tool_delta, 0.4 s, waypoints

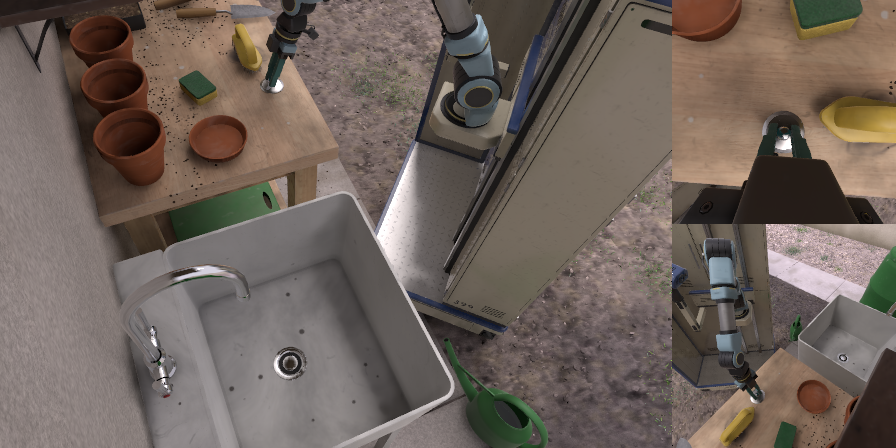R -120 1019 1112, -31 94 -14, -40 0 92, 19. Camera 1926, 5 85 53, 100 -6 0

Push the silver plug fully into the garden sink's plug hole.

R519488459500500500481
